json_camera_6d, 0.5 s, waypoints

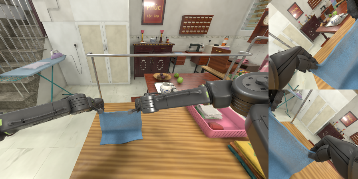R 21 123 580, -4 73 68, -21 -67 71, 0, tips 14 35 104, 19 44 106, 6 45 107, -11 38 102, -23 40 92. L -192 123 580, 3 73 68, -15 67 -72, 0, tips 12 -34 106, 19 -43 106, 2 -42 106, -11 -38 102, -23 -40 92. Base. Head 0 32. Camera 1381, 0 -85 -53
{"right": {"position": [0.021, 0.123, 0.580], "rotation": [-0.978, 0.111, -0.179, -0.207, -0.670, 0.713], "gripper": 0.000, "thumb": [0.014, 0.035, 0.104], "index": [0.019, 0.044, 0.106], "middle": [0.006, 0.045, 0.107], "ring": [-0.011, 0.038, 0.102], "little": [-0.023, 0.040, 0.092]}, "left": {"position": [-0.192, 0.123, 0.580], "rotation": [0.988, 0.079, -0.129, -0.149, 0.674, -0.724], "gripper": 0.000, "thumb": [0.012, -0.034, 0.106], "index": [0.019, -0.043, 0.106], "middle": [0.002, -0.042, 0.106], "ring": [-0.011, -0.038, 0.102], "little": [-0.023, -0.040, 0.092]}, "base": [0.000, 0.000, 0.000], "head": [0.001, 0.557]}

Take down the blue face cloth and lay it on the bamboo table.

{"right": {"position": [0.021, 0.146, 0.652], "rotation": [-0.978, 0.107, -0.181, -0.207, -0.646, 0.735], "gripper": 0.000, "thumb": [0.017, 0.068, 0.086], "index": [0.015, 0.021, 0.095], "middle": [0.004, 0.032, 0.100], "ring": [-0.011, 0.038, 0.102], "little": [-0.023, 0.040, 0.092]}, "left": {"position": [-0.192, 0.145, 0.651], "rotation": [0.988, 0.080, -0.130, -0.150, 0.649, -0.746], "gripper": 0.000, "thumb": [0.017, -0.072, 0.085], "index": [0.014, -0.021, 0.094], "middle": [0.004, -0.032, 0.100], "ring": [-0.011, -0.038, 0.102], "little": [-0.023, -0.040, 0.092]}, "base": [0.000, 0.000, 0.000], "head": [0.001, 0.559]}
